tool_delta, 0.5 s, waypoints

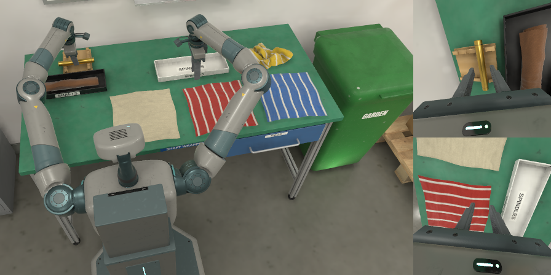R 8 1205 1279, 0 100 0, -24 0 97, 43. L -573 1269 1421, -8 94 33, 22 34 -91, 46. Base. Camera 2195, 4 80 60, 100 -5 0

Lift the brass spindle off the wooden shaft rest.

R500500500 L500500537
